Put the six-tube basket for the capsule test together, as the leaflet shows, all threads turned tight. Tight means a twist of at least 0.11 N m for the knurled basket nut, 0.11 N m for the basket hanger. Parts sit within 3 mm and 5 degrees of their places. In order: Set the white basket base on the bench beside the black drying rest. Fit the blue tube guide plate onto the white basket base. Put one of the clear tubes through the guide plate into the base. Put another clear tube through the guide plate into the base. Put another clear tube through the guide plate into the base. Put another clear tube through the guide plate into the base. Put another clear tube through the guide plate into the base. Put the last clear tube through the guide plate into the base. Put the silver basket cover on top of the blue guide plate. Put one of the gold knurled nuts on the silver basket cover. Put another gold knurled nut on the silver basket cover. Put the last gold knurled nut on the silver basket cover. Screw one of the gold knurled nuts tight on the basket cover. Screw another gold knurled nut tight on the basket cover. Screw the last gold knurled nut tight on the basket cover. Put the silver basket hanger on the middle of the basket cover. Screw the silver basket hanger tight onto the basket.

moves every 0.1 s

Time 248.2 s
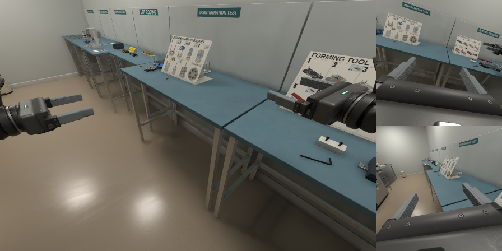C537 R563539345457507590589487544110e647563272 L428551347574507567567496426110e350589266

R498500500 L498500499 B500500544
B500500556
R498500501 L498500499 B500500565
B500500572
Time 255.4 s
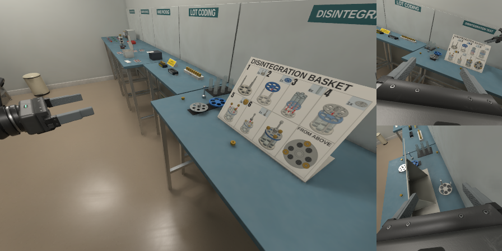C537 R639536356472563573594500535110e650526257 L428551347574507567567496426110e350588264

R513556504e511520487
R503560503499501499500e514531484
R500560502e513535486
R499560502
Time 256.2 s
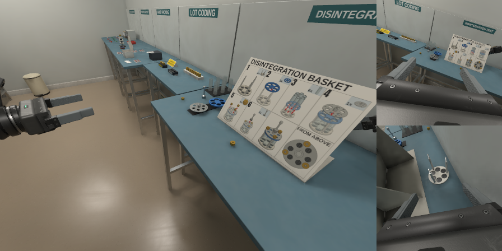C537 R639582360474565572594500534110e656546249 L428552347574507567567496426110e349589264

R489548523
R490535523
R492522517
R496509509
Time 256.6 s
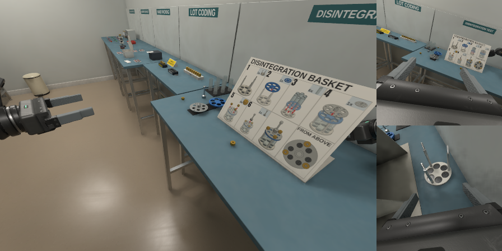C537 R635595368474565572594500535110e655551255 L428552347574507567567496426110e349589264

R498503503
hold
hold
hold
R497501508
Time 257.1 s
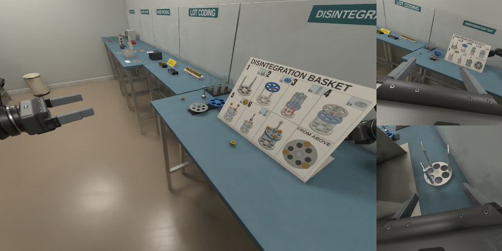C537 R635595368474565572594500534110e655551256 L428552347574507567567496426110e349589264

R494502516500501500500
R490505528500503500500e490498526
R487507535500504500500e487496531
R486510538500504500500
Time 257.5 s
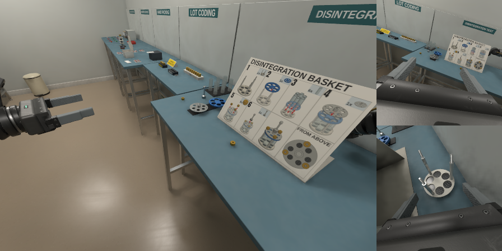C537 R631597380476565572595500531110e651550265 L428552347574507567567496426110e349589264

R487512535
R491514525
R495514515501501500500
R499509506
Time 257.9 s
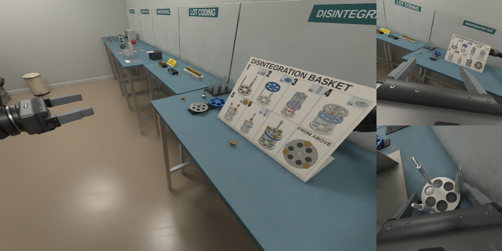C537 R628602389477564573596500529110e646552275 L428551347574507567567496426110e349588264

hold
hold
R500499500500500500460
R500499500500500500460
R500500500500500500460
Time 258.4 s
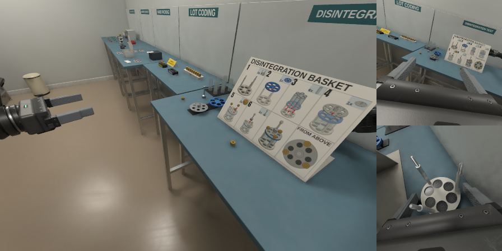C537 R628603389478564573596500529110e646552276 L428551347574507567567496426110e349588264

R500500499500500500460
R500500499500500500490
R500500500500500500490
R500500500500500500490
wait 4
R500498500 L500498500
R500494500e500494500 L500494500e500494500
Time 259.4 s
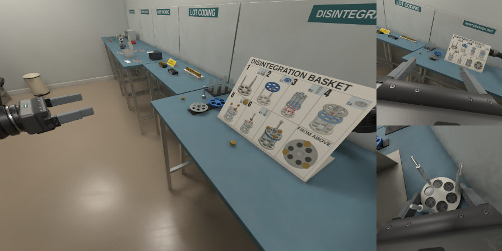C537 R628603389478564573596500529095e646552275 L428551347574507567567496426110e349588264

R500487500e500487500 L500487500e500487500
R500479500e500480500 L500480499e500481500
R500473499e500476500 L500475499e499476501
R500471499e500475500 L500473499e499473501
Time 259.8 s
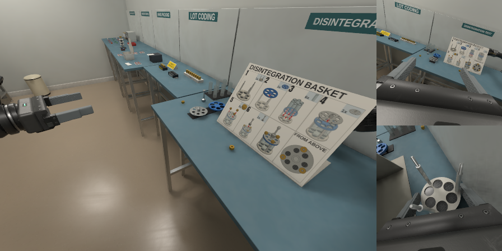C537 R628601389478564573596500529095e646553275 L428550347574507567567496426110e349589264

R499472499e500475500 L500474500e499473500
R500475499e500476500 L500476500e500476500
R500476500e500477500 L500477500e500477500
R500476500e500477500 L499477500e500478500
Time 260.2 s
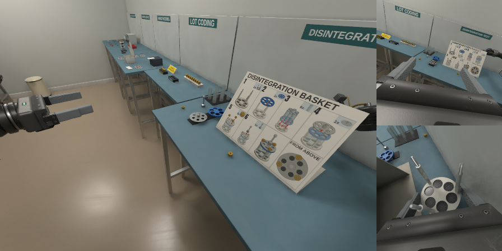C537 R628601389478564573596500529095e646552275 L428550347574507567567496426110e349588264

R499478500e500478500 L499479499e500479500
R500479499e500480500 L500480499e500480500
R500480499e500481500 L500481499e501481500
R500477500e500478500 L500478500e500478500
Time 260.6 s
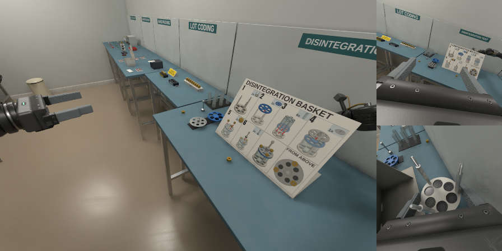C537 R628601389478564573596500529095e646552275 L428550347574507567567496426110e349588264

R500478500e500478501 L500478500e500478500
R500477500e500478500 L500477500e500478500
R500476499e500477500 L500477500e500477500
R500477499e500477500 L500477499e500478500
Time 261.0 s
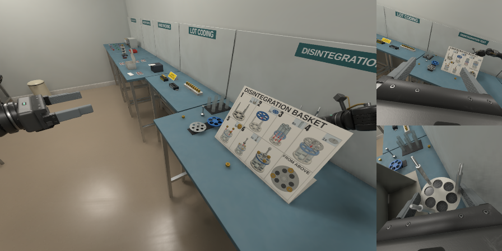C537 R628601389478564573596500529095e646552275 L428550347574507567567496426110e349588264

R500480499e500479500 L500481499e501481499
R500485500e500482501 L499486499e502486498
R500491500 L499493500
hold
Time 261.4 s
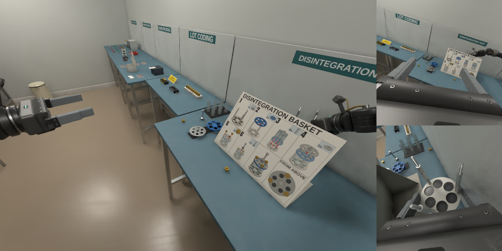C537 R628603389478564573596500529095e646552276 L428552347574507567567496426110e349589264

L500499500
hold
hold
hold
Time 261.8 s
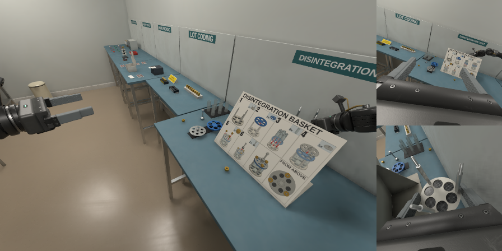C537 R628602389478564573596500529095e646552275 L428551347574507567567496426110e349588264

R499490499
R498480499
R498463499499500499500
R497450498
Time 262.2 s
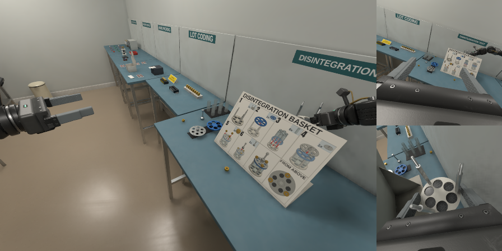C537 R627593389478565573596500529095e645549275 L428551347574507567567496426110e349588264

R497440498500500500500
R495440497
R487444492500498500500
R475452484500495500500
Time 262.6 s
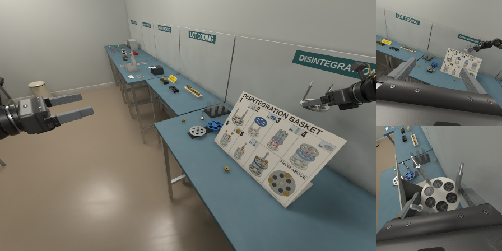C537 R624571386477565573595500530095e644538275 L428551347574507567567496426110e349588264

R462468475500492500500
R453483469500490500500
R448496466500488500500e508499486
R447502465500488501500e507501488
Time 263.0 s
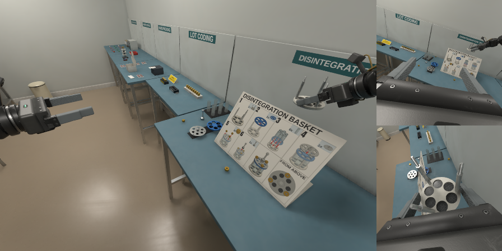C537 R606565375468565569590499543095e646536271 L428551347574507567567496426110e349588264

R447507466500488501500e507504489
R448510466500489501500e505505492
R448513466500489500500
R449517466500489500500
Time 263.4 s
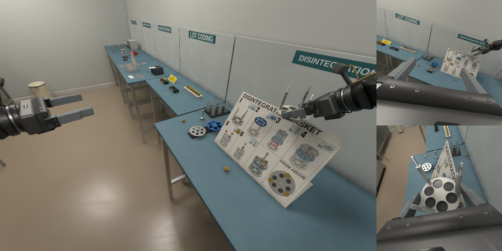C537 R586569362458565564583499555095e648537267 L428551347574507567567496426110e349588264

R450520466500489501500
R451523467500489501500 L500500500
R452524468500489501500
R455523470500490500500
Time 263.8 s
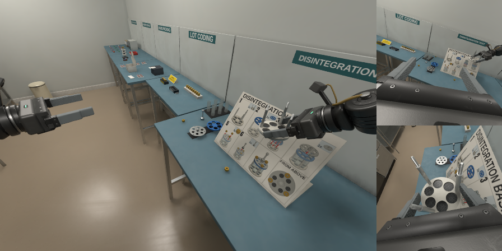C537 R567578350449564557575500567095e648540268 L428551347574507567567496426110e349588264

R465518476500492500500
R476511483500494501500
R488505491
hold
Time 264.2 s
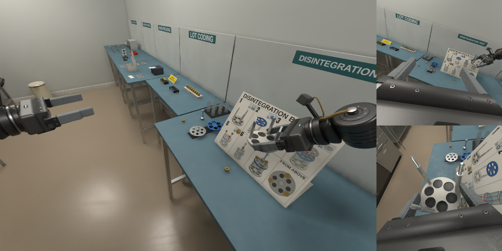C537 R559582344445564554570500571095e647542271 L428551347574507567567496426110e349588264

hold
R500500500
hold
B500500503
B500500512
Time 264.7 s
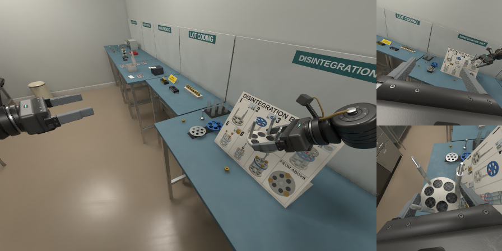C537 R559583344445564554570500571095e647542271 L428551347574507567567496426110e349588264

B500500525
R499499500 B500500538
R497499500 L497500499 B500500549
L497500499 B500500559
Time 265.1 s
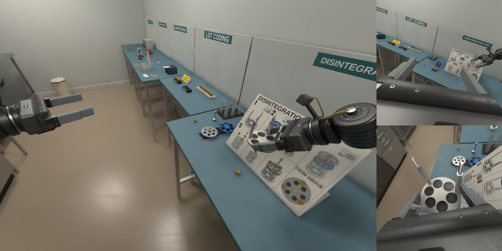C537 R558583344445564554570500571095e646542274 L428551347574507567567496426110e348588261

R498499500 B500500567
Re499495500 L499500499 B500500573
B500500577
B500500579
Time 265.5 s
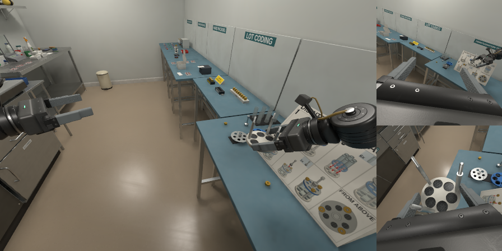C537 R558583344445564554570500571095e647542271 L427552347574507567567496426110e349589263

B500500579
B500500576
B500500570
B500500563
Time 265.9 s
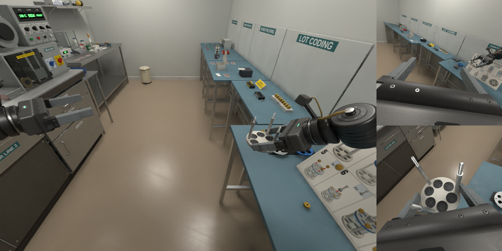C537 R558583344445564554570500571095e647541271 L428552347574507567567496426110e350589263

B500500555
B500500544
R501499499 L501499500 B500500531
R502499499 L502499500 B500500518
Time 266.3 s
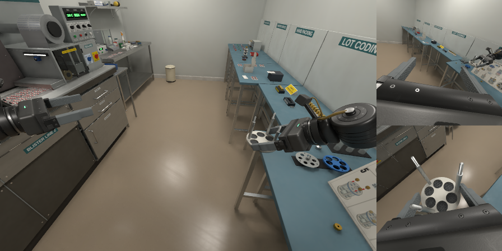C537 R558583344445564554570500571095e647541273 L428552347574507567567496426110e349589262

R503499499500500500500
L503500500 B504500501
B510500499
B517500500
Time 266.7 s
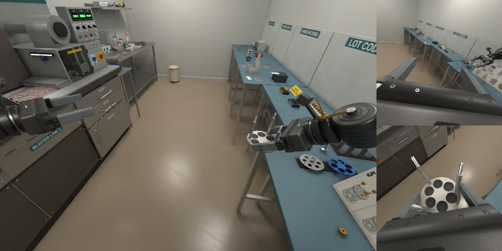C537 R558582344445564554570500571095e647542272 L428551347574507567567496426110e349589265

B523500500
L499501503 B529500500
B535500499
B541500499
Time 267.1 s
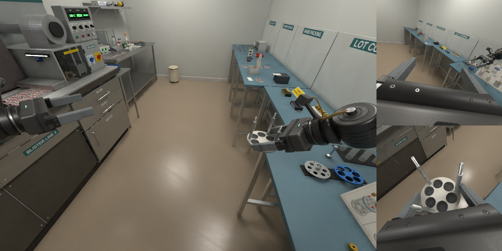C537 R558583344445564554570500571095e647541271 L428552347574507567567496426110e350589264

B547500500
B551500500
L500501502 B556500500
R500500500 B560500499
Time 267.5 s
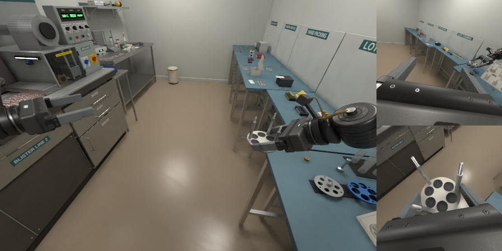C537 R558583344445564554570500571095e647541271 L428552347574507567567496426110e350589264

B563500500
B567500500
B570500500
B572500499
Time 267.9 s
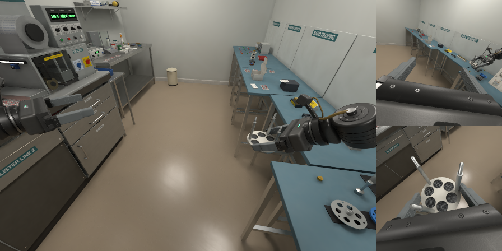C537 R558583344445564554570500571095e647541271 L428552347574507567567496426110e349589264

B575500499
B576500500
B575500500
B575500500
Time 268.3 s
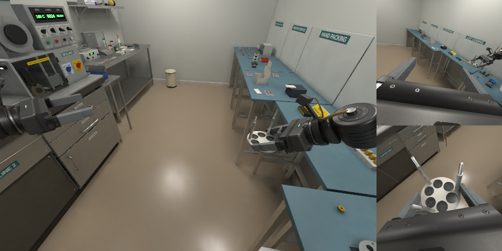C537 R558583344445564554570500571095e647541271 L428552347574507567567496426110e349589263

B575500499
B574500500
B573500500
B571500500
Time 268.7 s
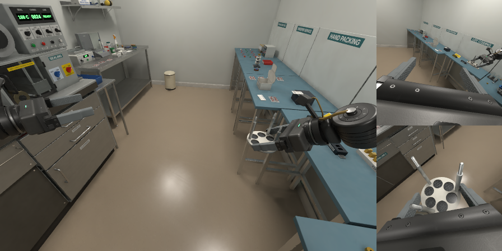C537 R558583344445564554570500571095e647541271 L428552347574507567567496426110e349589264

B568500499
B564500499
B560500500
B556500500
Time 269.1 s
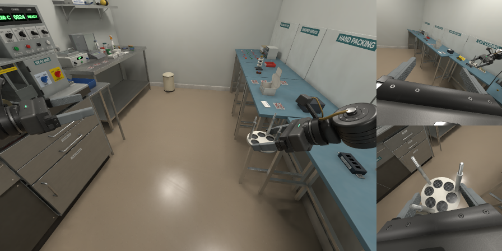C537 R558583344445564554570500571095e647541271 L428552347574507567567496426110e349589263

B551500500
B548500500
B542500500
B536500500
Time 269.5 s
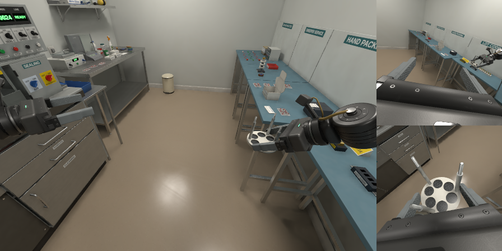C537 R558583344445564554570500571095e647541271 L428552347574507567567496426110e349589263

B529500499
B524500500
B518500500
B512500500
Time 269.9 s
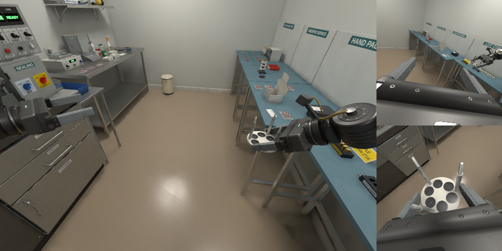C537 R558583344445564554570500571095e647541271 L428552347574507567567496426110e349589263

hold
B501500498
B500500493
B500500487
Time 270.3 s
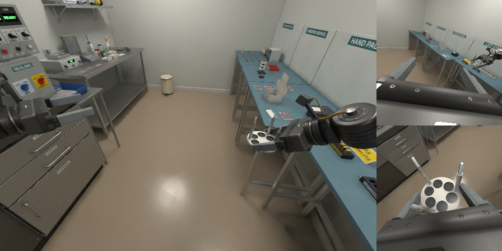C537 R559583344445564554570500571095e647542271 L428552347574507567567496426110e350589264

B500500480
B500500475
L501500500 B500500469
R501499499 L501499499 B500500464
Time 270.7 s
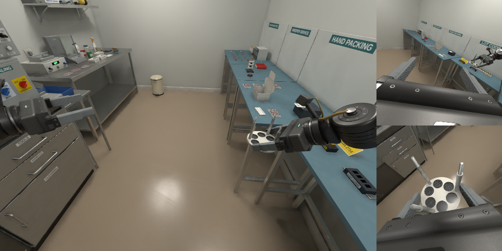C537 R558583344445564554570500571095e648541269 L428552347574507567567496426110e350589265

R501499498 L501499499 B500500459
B500500454
B500500449
R501499500 L501500500 B500500444
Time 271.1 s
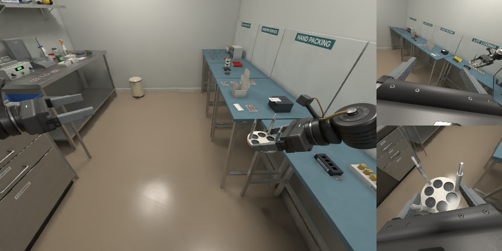C537 R559583344445564554570500571095e647542271 L428552347574507567567496426110e350588264

B500500440
R501499499 B500500436
B500500432
B500500428
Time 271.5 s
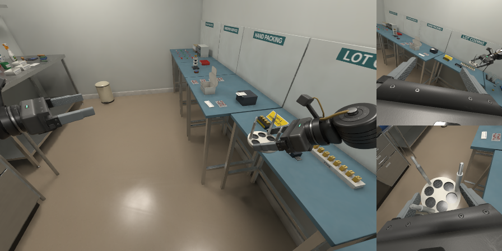C537 R559583344445564554570500571095e649542267 L428552347574507567567496426110e351588268

B500500426
B500500422
B500500419
R501499499 L501499500 B500500416
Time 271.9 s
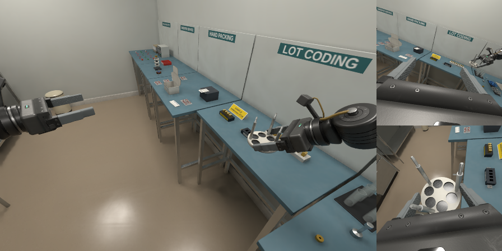C537 R559583344445564554570500571095e649542266 L428552347574507567567496426110e351589269

B500500415
B500500414
B500500412
L500500499 B500500412
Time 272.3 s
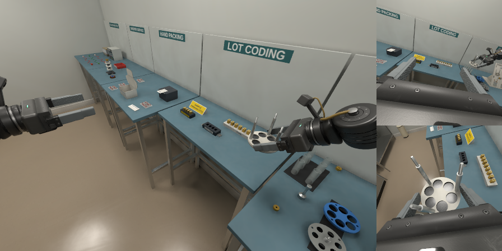C537 R559583343445564554570500571095e649542265 L429552348574507567567496426110e351588269

B500500411
B500500412
B500500411
B500500413
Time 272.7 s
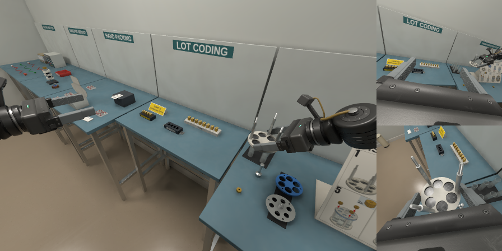C537 R559583343445564554570500571095e647542270 L429552348574507567567496426110e349588264

B500500412
B500500415
B500500417
B500500419
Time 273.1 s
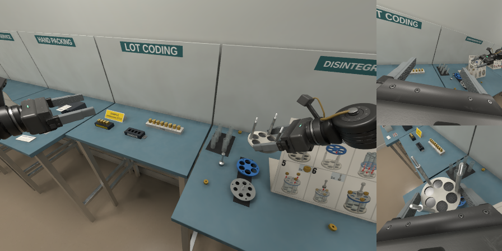C537 R559583343445564554570500571095e647542270 L429552348574507567567496426110e349588264

B500500422
B500500424
B500500427
B500500432
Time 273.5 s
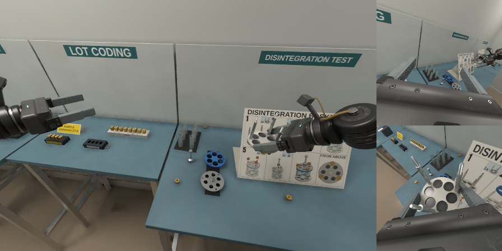C537 R559583343445564554570500571095e648542270 L429552348574507567567496426110e349588264

R499499500 L499500499 B500500436
B500500439
B500500443
B500500449
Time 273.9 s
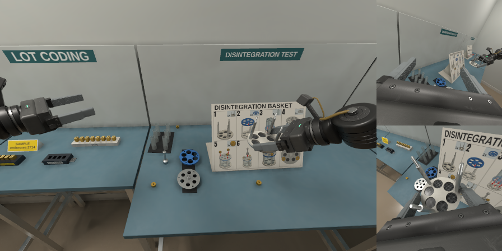C537 R559583344445564554570500571095e647542271 L428552348574507567567496426110e349589264

B500500454
L499499499 B500500458
B500500463
B500500469
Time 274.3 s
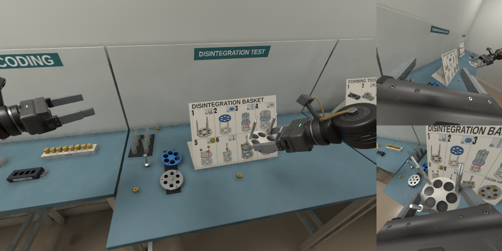C537 R559583344445564554570500571095e647542271 L428552347574507567567496426110e349588264

R499499500 B500500475
B500500480
B500500485
R499499500 L498500499 B500500492
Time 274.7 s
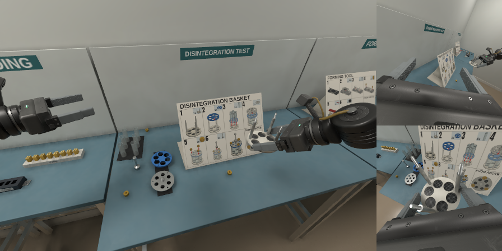C537 R559583344445564554570500571095e647542271 L428552347574507567567496426110e349588264

hold
hold
hold
hold
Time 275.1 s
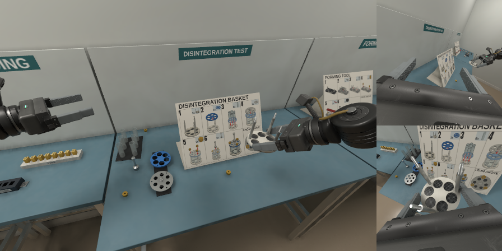C537 R559583344445564554570500571095e647541271 L428552347574507567567496426110e350589264

hold
R495505499
R488511498
R478521496500501500500
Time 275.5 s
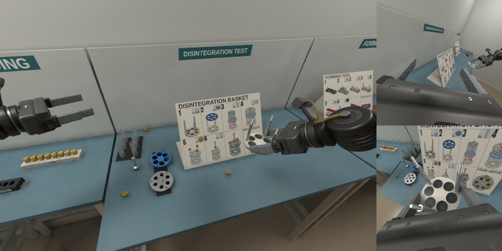C537 R557585344445564554570500571095e646542273 L428551347574507567567496426110e349589264

R470528495
R464534494500501500500
R461536493500501500500
R461537493500502500500
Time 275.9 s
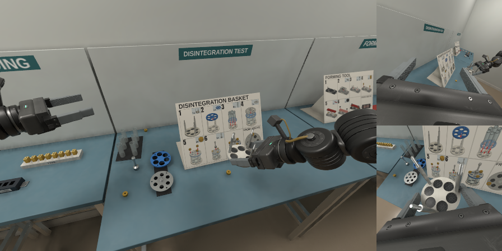C537 R542599341446564555571500570095e640547284 L428552347574507567567496426110e349588264

R461538492e471519536
R461537493500501500500
R461537493500501501500
R461537493
